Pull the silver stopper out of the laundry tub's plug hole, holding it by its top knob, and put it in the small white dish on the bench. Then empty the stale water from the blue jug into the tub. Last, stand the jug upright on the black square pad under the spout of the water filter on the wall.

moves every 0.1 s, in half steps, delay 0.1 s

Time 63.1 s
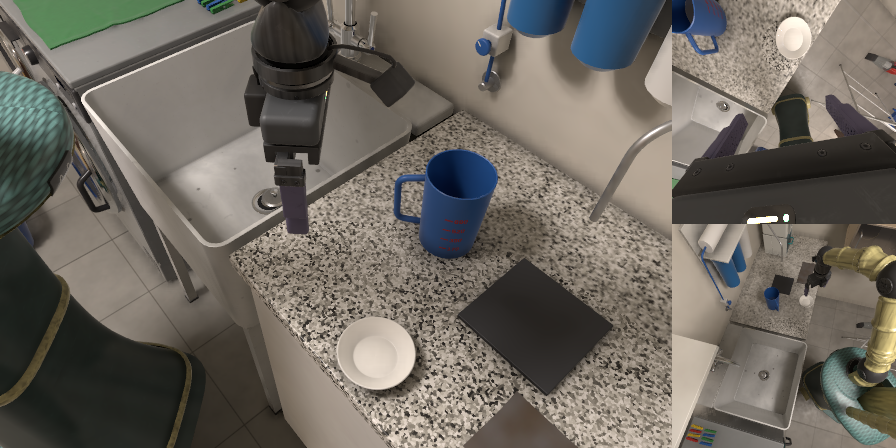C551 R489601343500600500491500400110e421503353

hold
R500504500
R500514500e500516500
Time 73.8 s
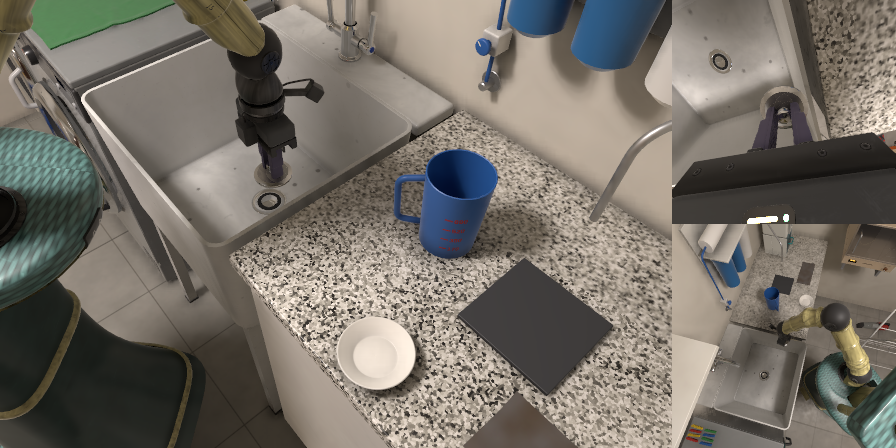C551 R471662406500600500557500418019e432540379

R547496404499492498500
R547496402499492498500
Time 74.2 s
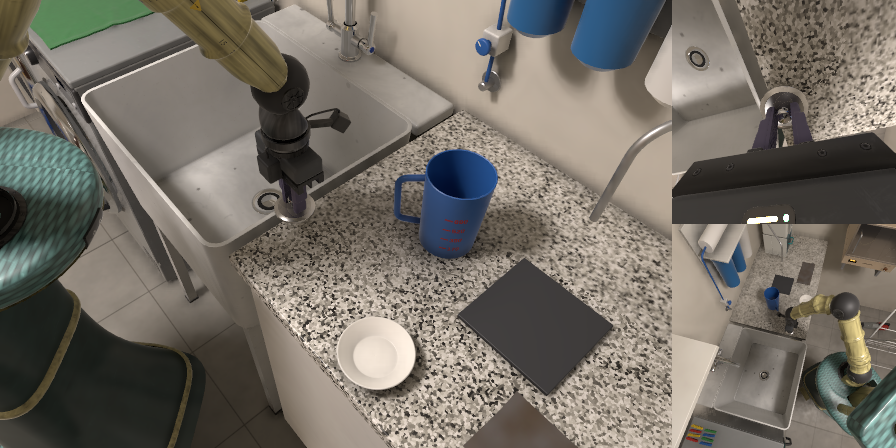C551 R482661385500600500562500421019e435542364

R547496404498492501500
R547494404500492500500
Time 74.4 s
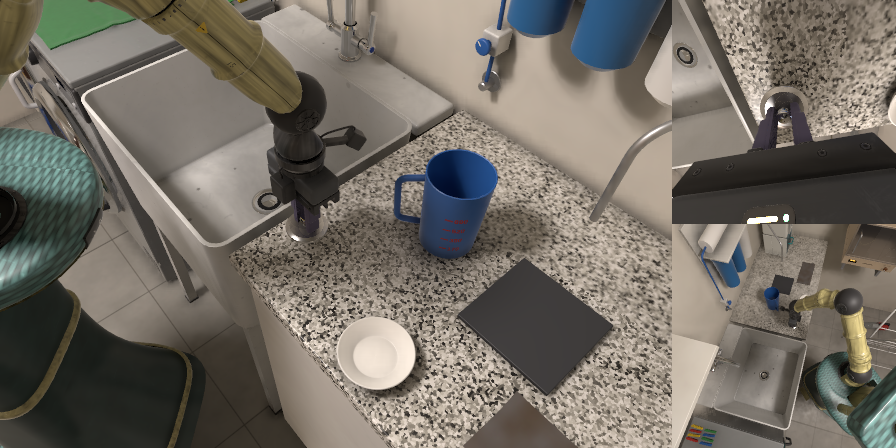C551 R487661374500600500564500423019e437543358

R547496402500494500500
R547496402499494498500
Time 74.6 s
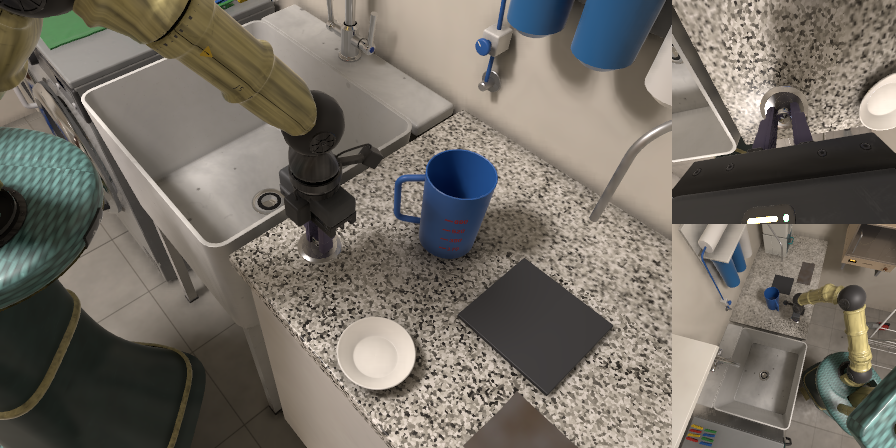C551 R492661364499600500566500425019e438546351

R547496404499492498500
R547498408499492498500
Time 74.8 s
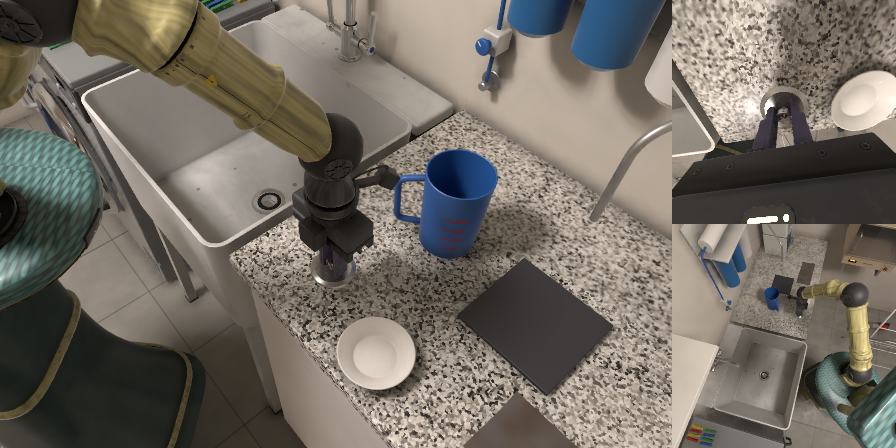C551 R498660353500600500568500427019e439549345

R542502414500494500500
R539508421500496500500
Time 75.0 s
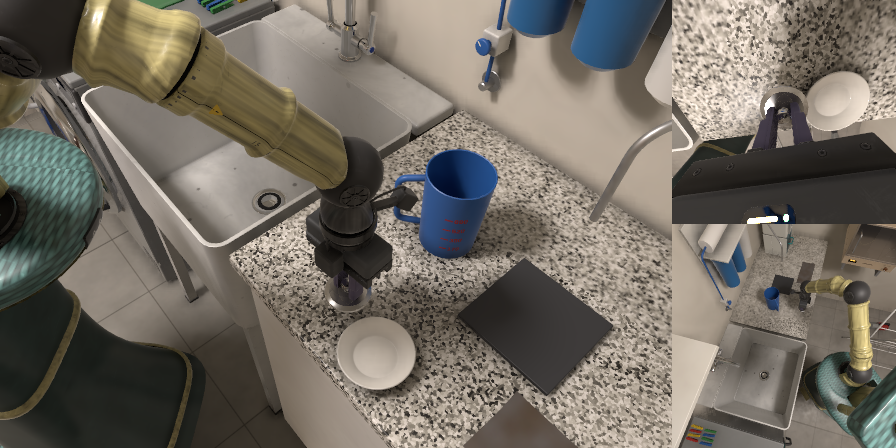C551 R502661344500600500570500429019e441552339

R533512430
R527516442497498499500
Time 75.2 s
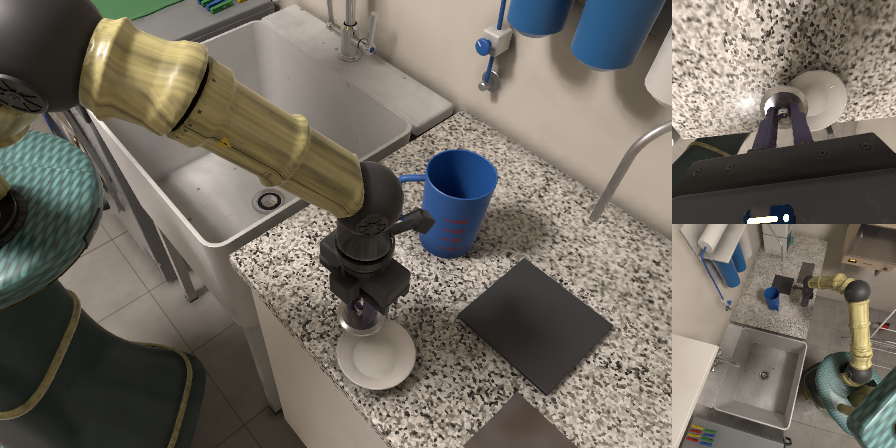C551 R506662336500600500571500429019e443556335

R521516457
R516512471500500500500
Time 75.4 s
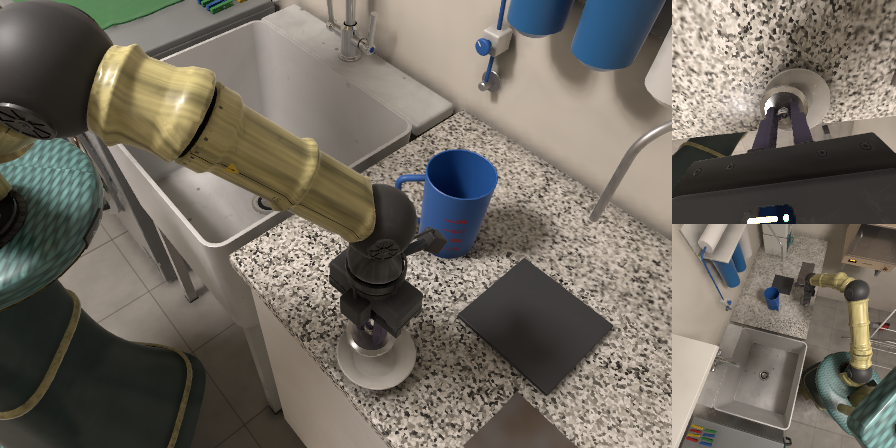C551 R509664331500600499571500430019e444559333

R511508482
R505504490
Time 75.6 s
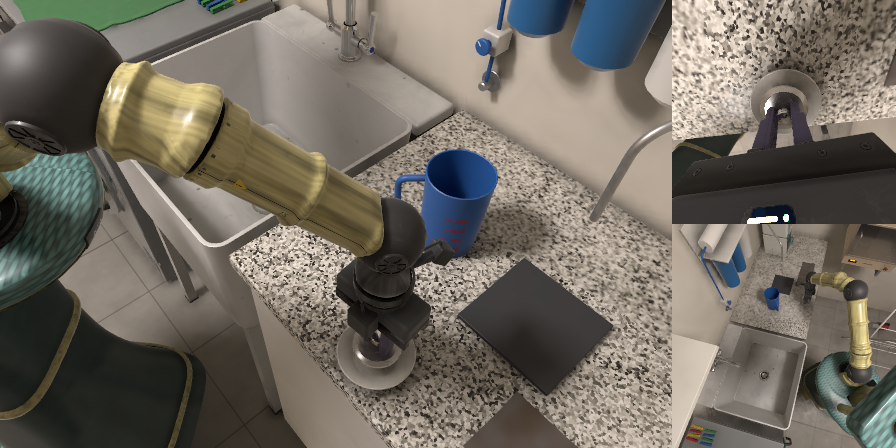C551 R510665328500600500571500430019e445561331

hold
hold
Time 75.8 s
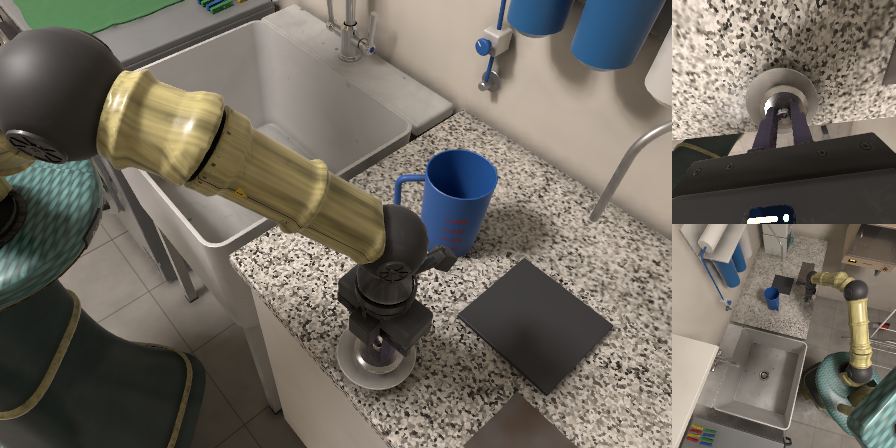C551 R510665328500600500571500429019e445562331

R499500503
hold
